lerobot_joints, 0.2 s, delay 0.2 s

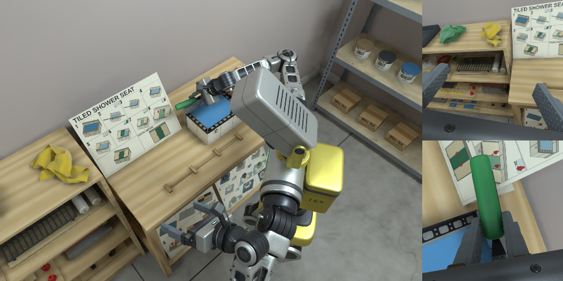R joints 79 81 -77 128 -125 64 -1, 470 -315 192, 69 0 -72, 59 -57 57, 25. L joints 26 68 52 142 -81 99 6, 297 304 430, 89 -28 -37, -42 -81 -41, 110. Torso joints 445. Base. Camera 143 596 1196, 15 -57 -80, -96 -26 0
{"right_j1.pos": 78.9, "right_j2.pos": 81.0, "right_j3.pos": -77.2, "right_j4.pos": 128.3, "right_j5.pos": -124.6, "right_j6.pos": 63.6, "right_j7.pos": -0.8, "right_grip.pos": 23, "left_j1.pos": 26.4, "left_j2.pos": 67.5, "left_j3.pos": 51.9, "left_j4.pos": 142.3, "left_j5.pos": -80.6, "left_j6.pos": 98.7, "left_j7.pos": 5.9, "left_grip.pos": 100, "t1.pos": 445.4, "forward.pos": 0.0, "left.pos": 0.0, "turn_left.pos": 0.0}

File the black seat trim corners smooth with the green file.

{"right_j1.pos": 80.7, "right_j2.pos": 60.6, "right_j3.pos": -79.7, "right_j4.pos": 132.8, "right_j5.pos": -136.1, "right_j6.pos": 92.6, "right_j7.pos": 31.1, "right_grip.pos": 0, "left_j1.pos": 26.2, "left_j2.pos": 66.9, "left_j3.pos": 52.1, "left_j4.pos": 142.6, "left_j5.pos": -80.8, "left_j6.pos": 99.0, "left_j7.pos": 5.7, "left_grip.pos": 100, "t1.pos": 447.2, "forward.pos": 0.0, "left.pos": 0.0, "turn_left.pos": 0.0}
